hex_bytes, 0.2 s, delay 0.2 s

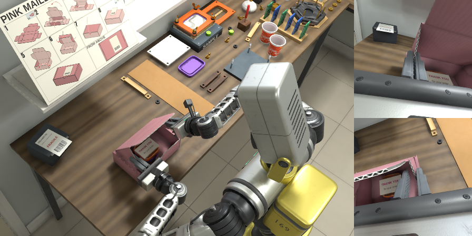R 67 1156 836, -56 63 53, 70 2 72, 16. L -63 1180 683, -75 8 66, 66 -2 75, 2. Base. Camera 1303, 6 80 59, 100 -8 0

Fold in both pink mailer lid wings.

8298346368137C364B7E4800800800800800800FFF800800800
